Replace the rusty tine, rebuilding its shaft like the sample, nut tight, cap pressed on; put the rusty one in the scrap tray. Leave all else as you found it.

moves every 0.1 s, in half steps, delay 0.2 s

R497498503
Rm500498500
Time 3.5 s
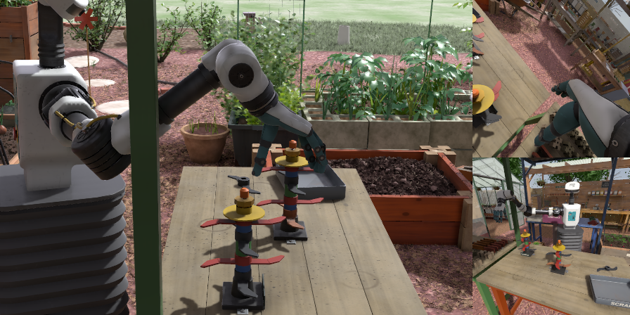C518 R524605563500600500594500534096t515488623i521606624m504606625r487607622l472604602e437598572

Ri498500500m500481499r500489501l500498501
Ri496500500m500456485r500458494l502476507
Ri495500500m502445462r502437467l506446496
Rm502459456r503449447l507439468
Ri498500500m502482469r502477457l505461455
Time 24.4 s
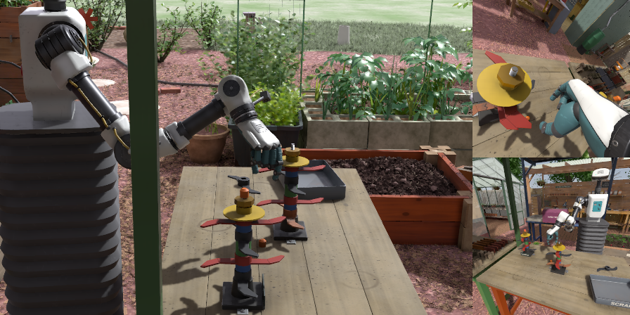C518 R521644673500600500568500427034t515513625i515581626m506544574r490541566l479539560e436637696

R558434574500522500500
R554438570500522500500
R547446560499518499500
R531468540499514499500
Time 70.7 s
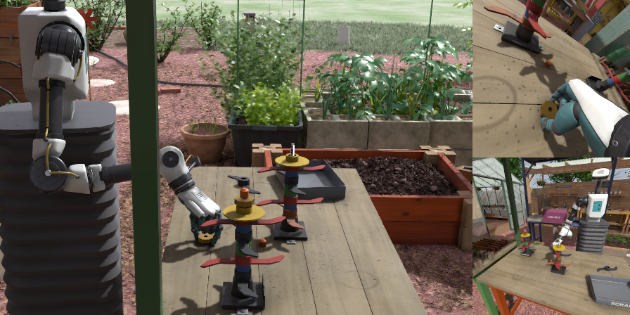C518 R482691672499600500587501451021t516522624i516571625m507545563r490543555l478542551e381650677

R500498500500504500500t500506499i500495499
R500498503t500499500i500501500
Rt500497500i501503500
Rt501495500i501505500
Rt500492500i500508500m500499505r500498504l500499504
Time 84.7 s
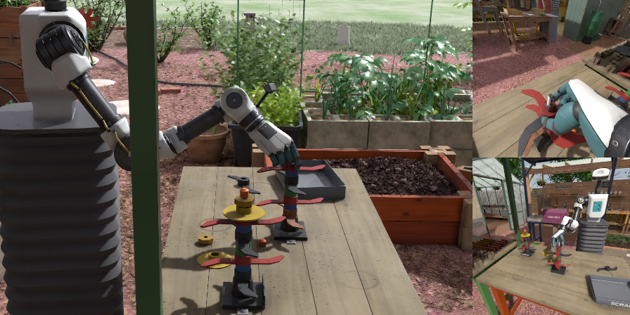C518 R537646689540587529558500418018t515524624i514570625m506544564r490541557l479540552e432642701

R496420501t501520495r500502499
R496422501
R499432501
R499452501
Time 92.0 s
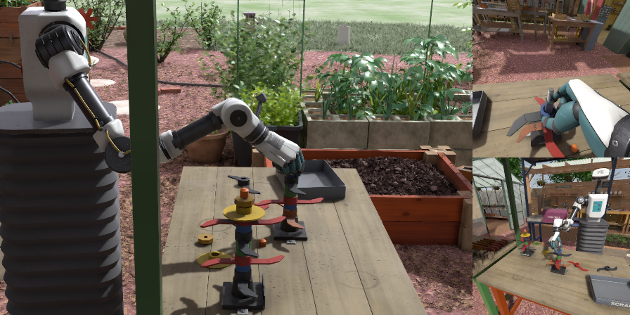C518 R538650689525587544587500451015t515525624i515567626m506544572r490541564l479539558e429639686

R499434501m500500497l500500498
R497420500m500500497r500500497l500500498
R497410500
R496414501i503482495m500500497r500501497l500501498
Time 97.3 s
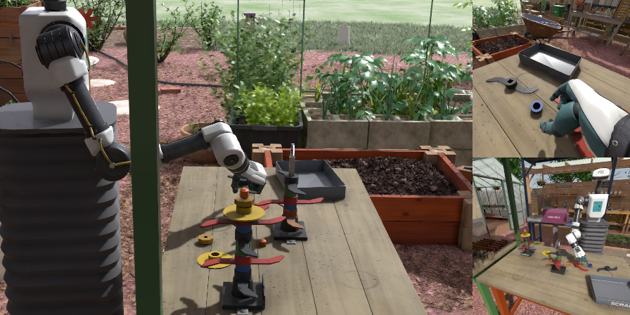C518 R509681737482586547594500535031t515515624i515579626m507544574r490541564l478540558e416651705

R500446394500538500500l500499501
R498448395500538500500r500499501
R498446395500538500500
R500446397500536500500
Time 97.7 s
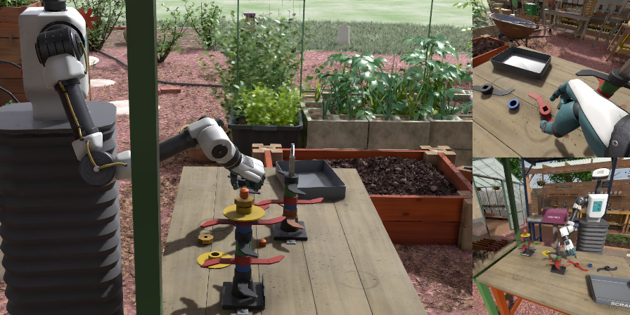C518 R510671716494586550599500511031t515515624i515579626m507544574r490540565l479540559e410649686

R511446403500538500500
R527446410500540500500
R552446430500538500500
R576446446500538500500
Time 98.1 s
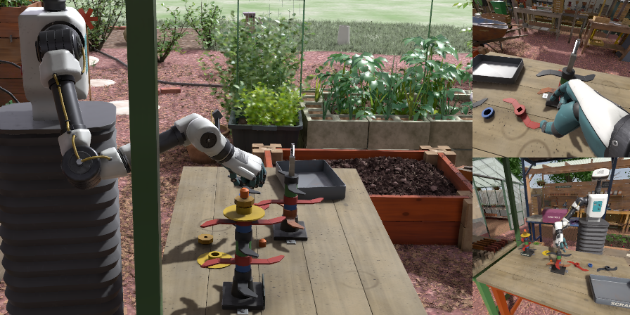C518 R510661695507586550599500485031t515515624i515579626m507544574r490540566l478539560e405641666

R589452469500536500500
R592462486497532500500
R576486512497522500500
R558512536497512500500
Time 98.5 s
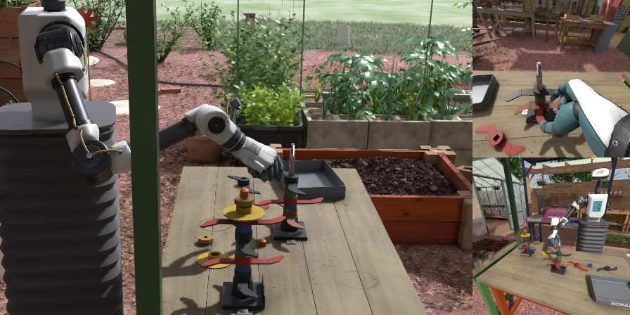C518 R524651683520586547592500461031t515515624i515579626m507544574r490540566l478539560e415638668

R533530543
R518530536t500502500i500498500
R507520521t500505500i500495500
R501510510i500495500
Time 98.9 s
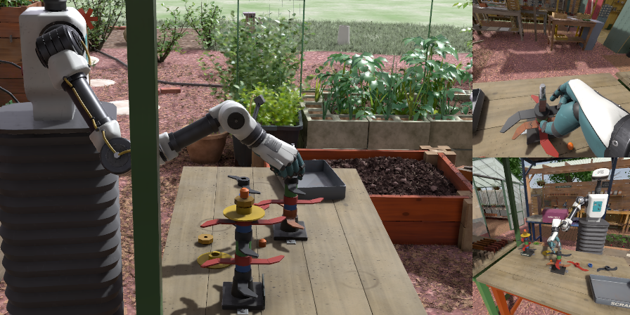C518 R536652687524587544587500452031t515515624i515579626m507544574r490540566l478539560e427639683

Rt500504500i500495500
R499500501t500504500i500494500
Ri500495500
Rt500504500i500494500
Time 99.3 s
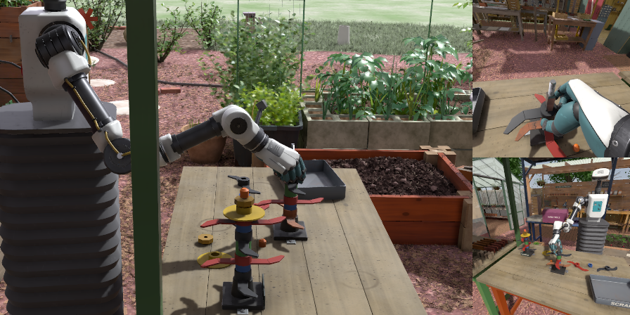C518 R538655689524587544587500451024t515520624i515574626m507544574r490540566l478539560e428640687

Rt500504499i501495499
Rt501512498i502487497m500500498r500501498l501501498
Rt501520495i503480494m500500497r500500497
Rt501521494i502479493m500500497l501501497
R497492503t501522494i502478493m500500497r500500497
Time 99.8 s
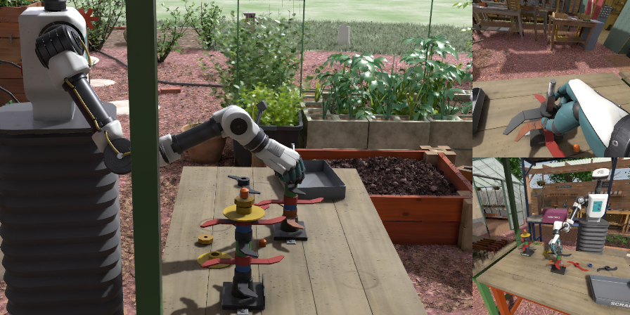C518 R538656689524587543587500451020t515522624i516569626m507544574r490540565l478539559e428640687

R496476501m500500497r500500497l500500498
R496458501m500500497l500500498
R496434501t502521494m500500497r500500497l500500498
R496422501
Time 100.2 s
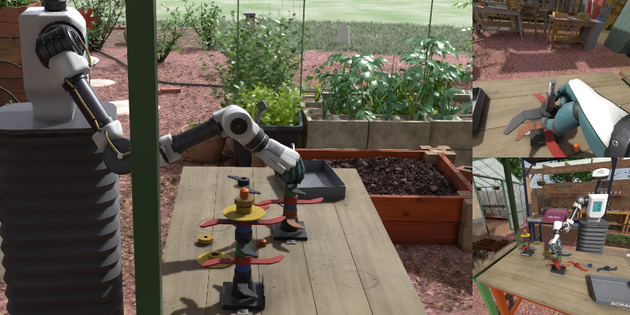C518 R538655689524587544587500451018t515523624i514569625m507544569r490540562l479540556e428640687

R497416503m500500497r500501497l500501498
R497414503
R496414501m500500497r500501498l500501498
R497416500
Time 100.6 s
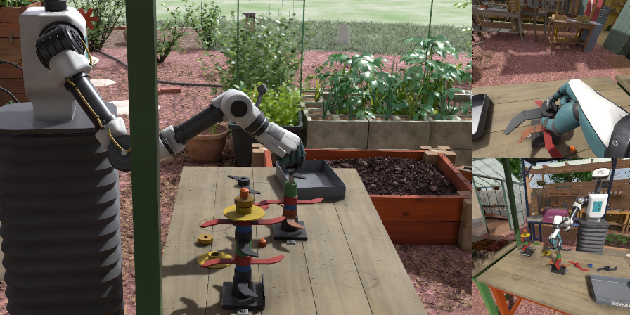C518 R538643689525587543587500451018t515523624i514569625m507544566r490540559l478540554e431637685

R497426500
R497444503m500501499r500501499l500501499
R497470503
hold
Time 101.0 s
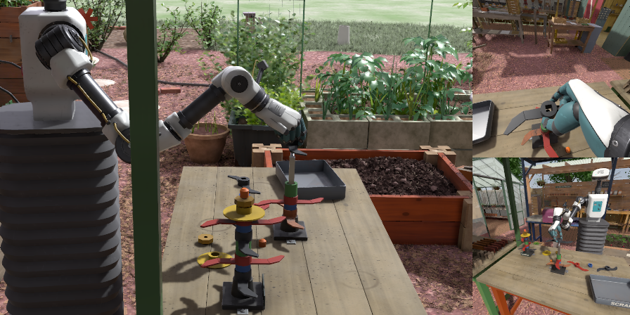C518 R538627689525587543587499451018t515523624i514569625m507544563r490541557l478541552e437632684

hold
R475484497
R451480492
R428502486
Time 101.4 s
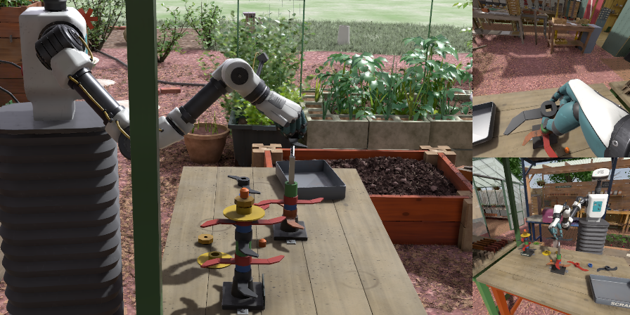C518 R538624689524587543587500451019t515523624i514569625m507545563r490542556l478542551e439631684

R420542486
R427578488
R438596491
R446606494
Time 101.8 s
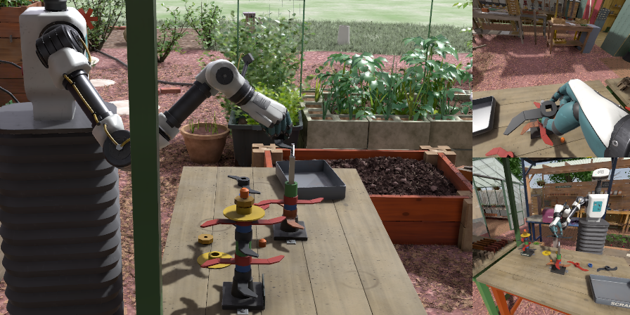C518 R526626687525587543587499451019t515523624i514569625m507545563r490542556l478542551e428634673

R448608495
R448608492
R448608492
R446610491
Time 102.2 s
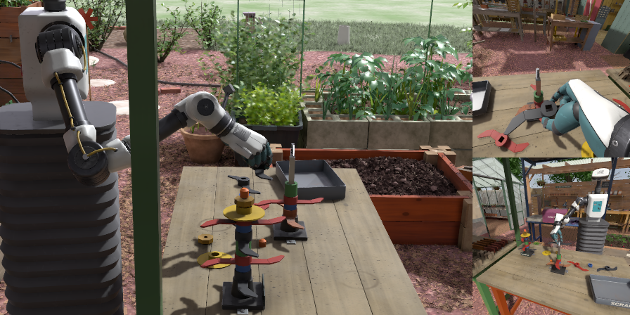C518 R515647685525587543587500451019t515523624i514569625m507545563r490542556l478542551e408639664

R448610492
R455604494
R465598495
R480586500
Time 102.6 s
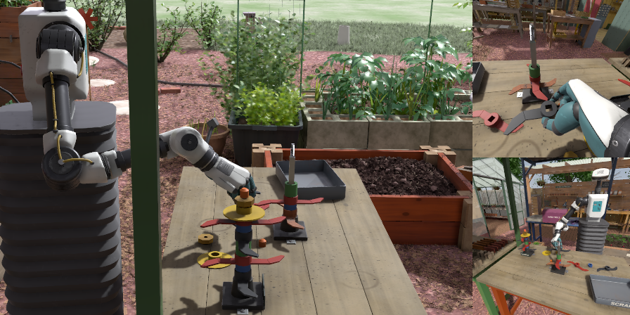C518 R505669683524587544587500451019t515523624i514569625m507545563r490542556l478542551e392642663

R492572500500502500500
R500548503
R501528501
R501510501
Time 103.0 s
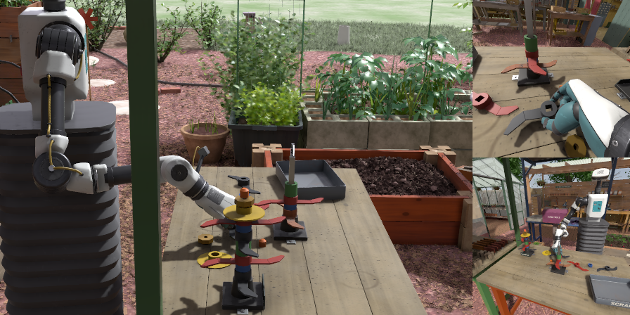C518 R500687682525587544587500451019t515523624i514569625m507545563r490542556l478542551e385646670

R499502501
hold
hold
hold
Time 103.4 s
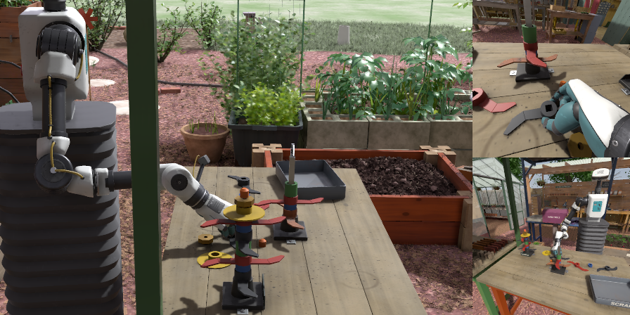C518 R500692682525587543587500451019t515523624i514569625m507545563r490542556l478542551e386648672

hold
R501496501
hold
hold
R500496503
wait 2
R500498503500502500500t501511498i502489498
R500498503500504500500t499500500i500499500
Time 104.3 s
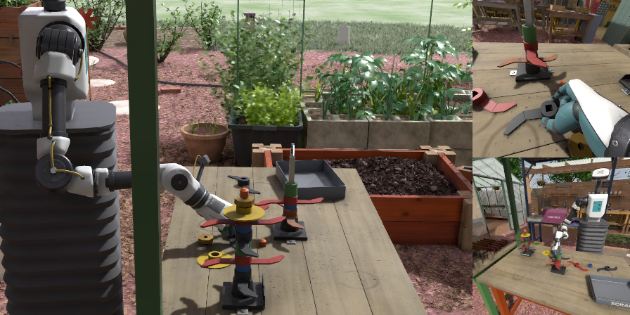C518 R500692682525587543587500451019t515523624i514569625m507545563r490542556l478542551e386648672

Rt500498500i500502500
Rt500496500i500504500
Rt500492500i500509500m500499503r500499502l500499501
Rm500499507r500497503l501498504
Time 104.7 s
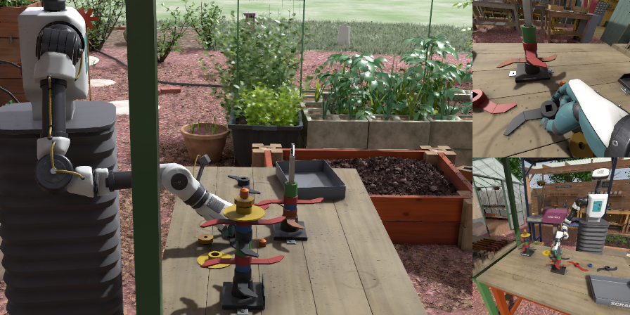C518 R500692683526586543586500449022t514521624i514571626m507545563r490542556l478542551e386648673

Rt500496500i500504500m500498507r500499506l500499503
Ri501500500m499500506l501498505
R500480500t501501500m499500505r500499503l500500503
R501454499r500500502l500500503
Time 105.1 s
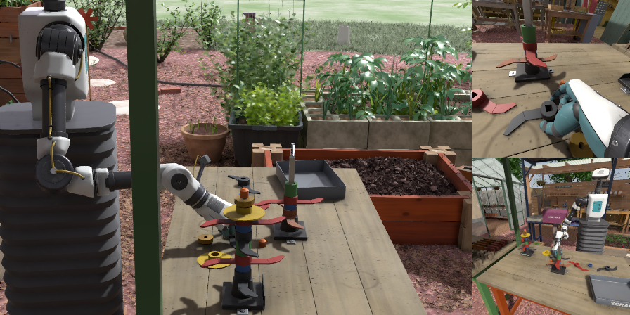C518 R500692683526586543586500449031t515515624i514579626m507543569r490540561l478541554e386648673

R517426492i500499500r500500502l500500502
R534408486t500501500m500500501r500501503
R562404489500498500500r500500502
R582412498r500500502l501500501
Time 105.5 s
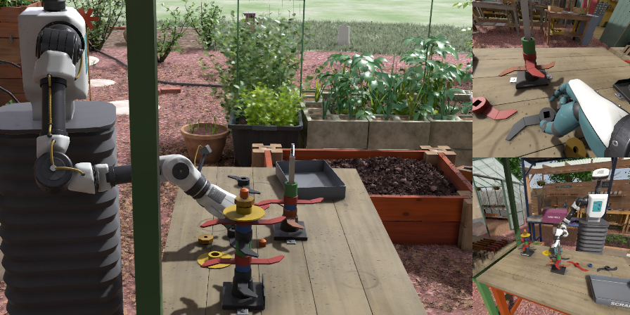C518 R502682681526586543586500449030t515516624i515578626m506543573r490540564l478540558e386646669

R595418505
R595422508500498500500l501499501
R590428510
R586436514500498500500
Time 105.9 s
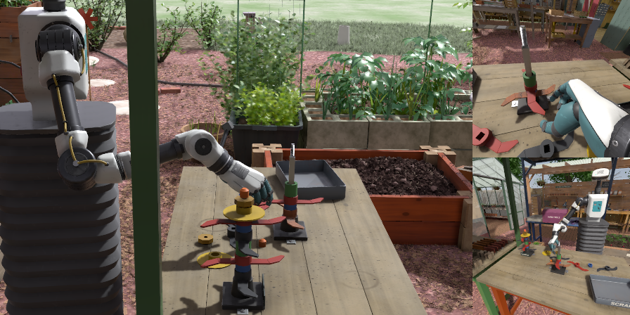C518 R518666680525586544587500450029t515516624i515577626m506543574r490540566l479540559e402643668

R570466529
R553500543
R531526546
R518528536t500503500i500496500
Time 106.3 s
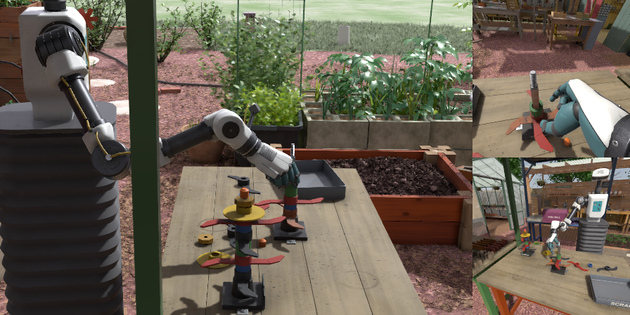C518 R534657684524586544587501451029t515516624i515577626m506543574r490540566l479539560e422640678

R507520518t500505500i500494500
R501508507i500494500
R499500501t500504500i500494500
R497500503t500504500i500494500
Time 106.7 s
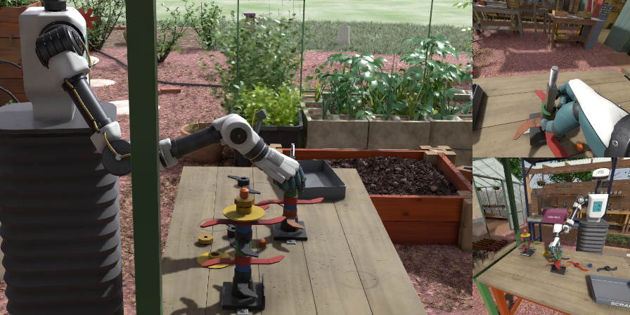C518 R538662689524586544587500451024t515519624i515573626m506543574r490540566l479539560e426642687

R497500503i500494499
Rt500504500i500493499
Rt500499500i500499500
Rt500506499i501494499r500500499l500500499
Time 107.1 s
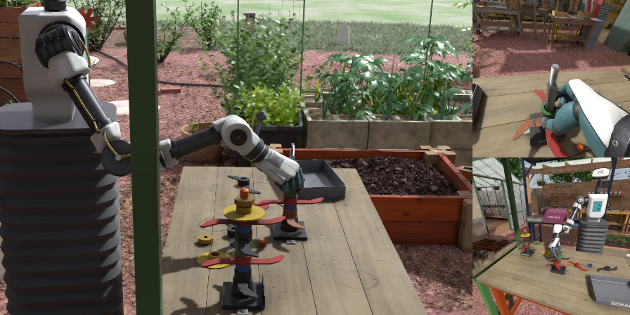C518 R538662689525586544587500451018t515523624i515567625m506543574r490540566l479539560e426642688

Rt500512497i501488496m500500497r500500497l500500498
Rt501518496i502483495l500500497
Rm500500497r500500497
R496494501t501517496i502484495m500500497r500500497l501501497
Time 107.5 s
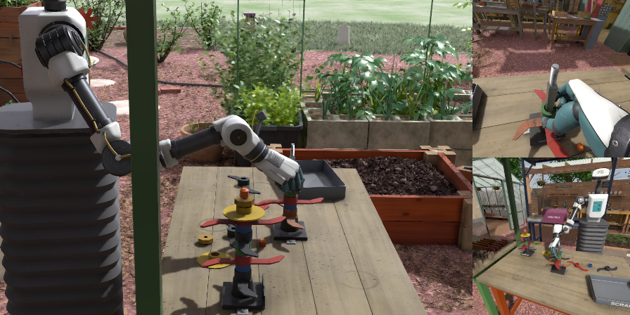C518 R538663689525586544587500451015t515524624i515566625m506543572r490540564l479539558e426642688

Rm500500497r500500497
Rm500500497r500500497l501501498
Ri503483495m500500497r500500497l500500498
hold
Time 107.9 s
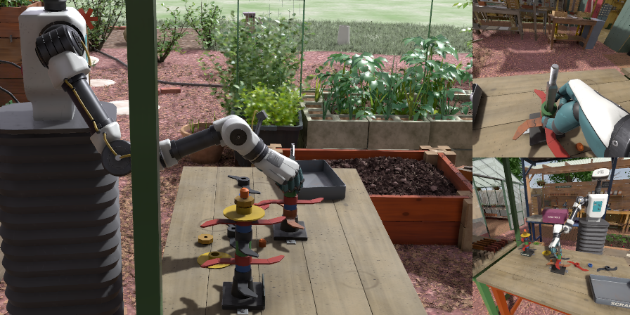C518 R538662689525586544587500451015t515525624i515566625m506543568r490540561l479540555e426642688

Rm500500497r500501497l500500498
R497490503
R497474503
R497452503m500501498r499501499l500501499
R497428503
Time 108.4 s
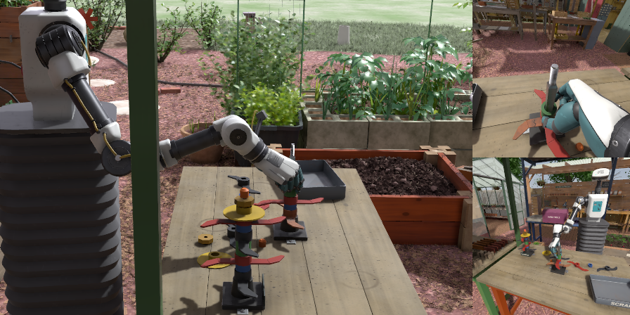C518 R538662689525586544587500451015t515525624i515566625m506543565r491541557l479540552e426642688

R497410500
R497396500m500501499r500502499l500501499
R497390503
R497390503
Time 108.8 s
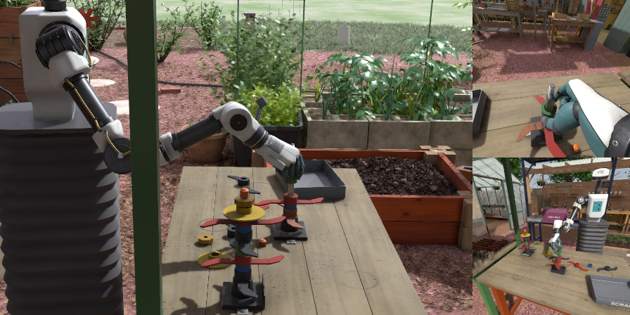C518 R538651689525586544587500451015t515525624i515566625m506544563r490541557l479541551e429639686

R497400503
R497418503
R497442503
hold
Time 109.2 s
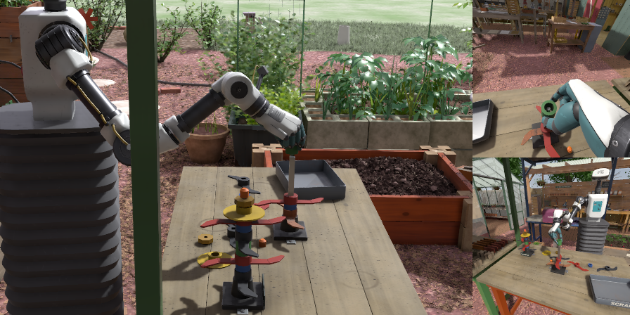C518 R538631689525586544587500451016t515525624i515566625m506545562r490543556l478542551e436633684

R497488500
hold
hold
R479488515500498500500
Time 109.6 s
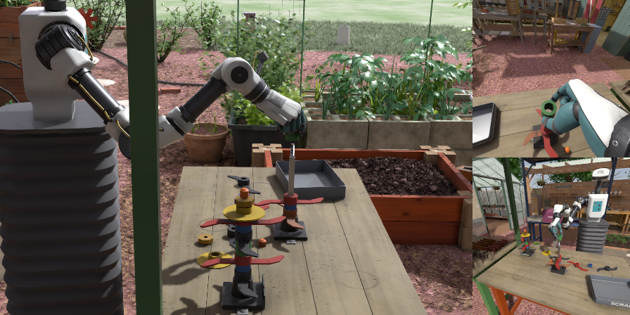C518 R538624689525586544587500451016t515525624i515566625m506545562r490543556l478542551e439630684

R456482529500496500500
R429488544500490500500
R414508553500482500500
R414540553500474500500
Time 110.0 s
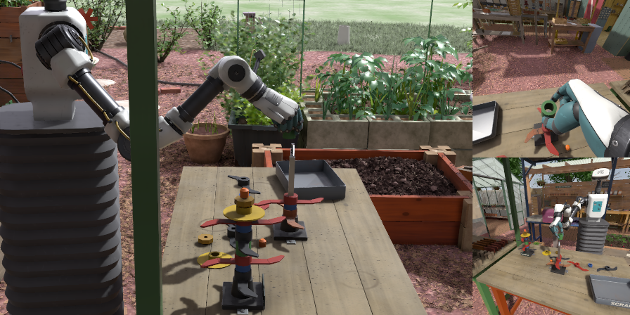C518 R534622691524586544588500452016t515525624i515566625m506545562r490543556l478542551e437631684

R424570549499466501500
R433590543501462501500
R439598540501462501500
R440600539500462500500
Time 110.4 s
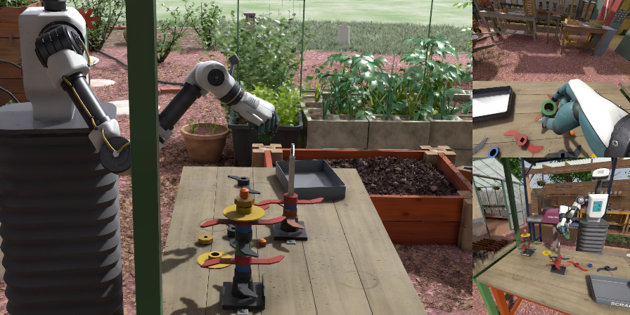C518 R519629701517587547594500466016t515525624i515566625m506545562r490543556l478542551e425639679

R442596540500462500500
R440598542500462500500
R442598540501464501500t503516496
R440598539500464500500
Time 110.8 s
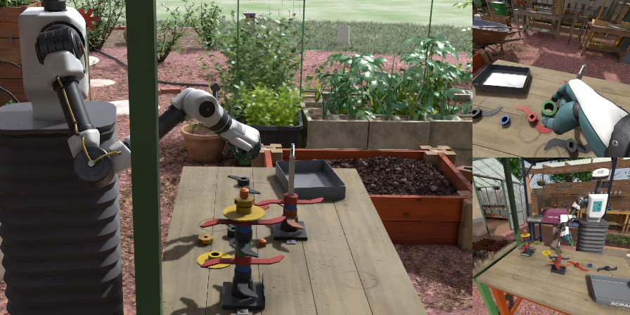C518 R507649709504587550600500491016t515525624i515566625m506545562r490543556l478542551e409644674

R443596539500464500500
R452594533500468500500
R461592526501476501500
R477584517500486500500
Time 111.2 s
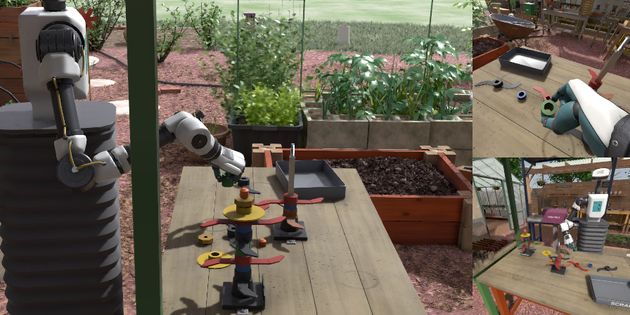C518 R495668716492587549599500516016t516524624i515565625m506545562r490543556l478542551e398649677

R490570507
R499550501t500517495i502484495
R500530500500500500500
R500512503
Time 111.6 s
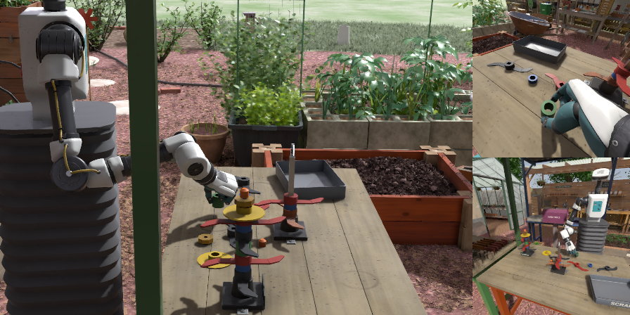C518 R489685720486586548596500527016t517524624i515565625m506545562r490543556l478542551e394652682

hold
hold
hold
hold
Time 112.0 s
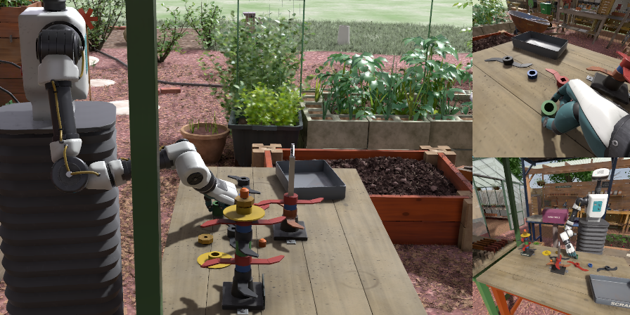C518 R490690720486586548596500527016t516525624i515566625m506545562r490543556l478542551e393652684

hold
R501498501
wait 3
R500498503500502500500t500508498i501492498
R499498501500504500500t500501500i500499500
R499498501500504500500t500498500i500502500
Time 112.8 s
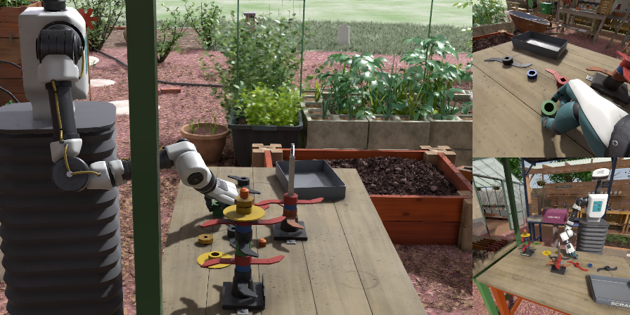C518 R490690720486586548596500527016t516525624i515566625m506545562r490543556l478542551e394652684

Rt500496500i500504500
Rt500491500i500511500m500500502r500499502l500499501
Rm500499506r500497503l501497503
Rt499496500i500506500r500498506l501498505
